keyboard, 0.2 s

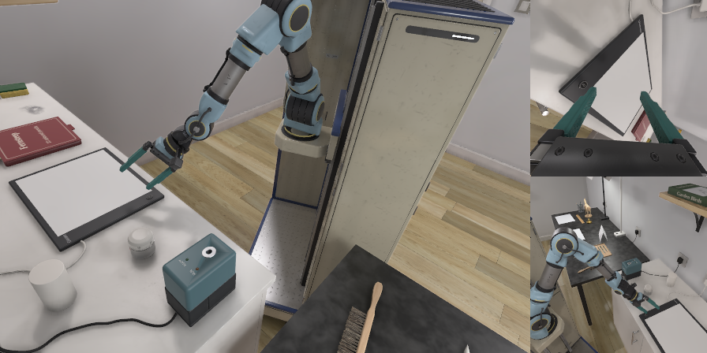R -317 578 719, -73 67 -15, -66 -74 -12, 80. Camera 671, 5 60 80, 100 -9 0

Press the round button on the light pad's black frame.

> a2 f11 w4 q1 j4
